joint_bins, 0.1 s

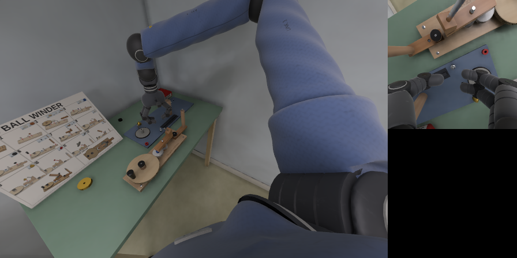R joints 118 30 -117 111 -69 19 76, 712 -114 104, -1 1 -100, -5 100 1, 33, tips 0 -29 159, 15 27 160, -15 27 160. Torso joints 589. Base. Camera 129 -42 577, 63 -32 -70, -45 -89 0

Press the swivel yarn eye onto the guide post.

126 127 126 128 131 126 129 56 128 128 128 128 128 128 128 128 128 128 128 128 128
